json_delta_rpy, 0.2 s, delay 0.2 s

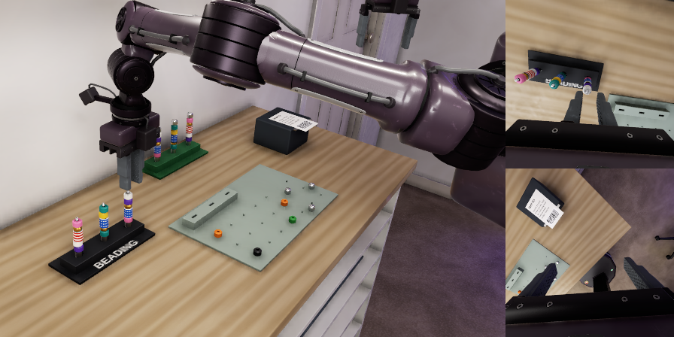R 556 -229 1209, 0 0 -100, -43 -91 0, 110. L 566 429 1006, 0 0 -100, 40 -92 0, 23. Base. Camera -205 831 1509, 65 -59 -47, -62 -77 11

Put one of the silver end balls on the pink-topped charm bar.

{"right": {"position": {"x": 0.2, "y": -0.6, "z": -0.2}}, "left": {"position": {"x": -5.3, "y": -45.6, "z": -8.1}, "rotation": {"roll": 0.1, "pitch": -0.3, "yaw": -4.4}}}
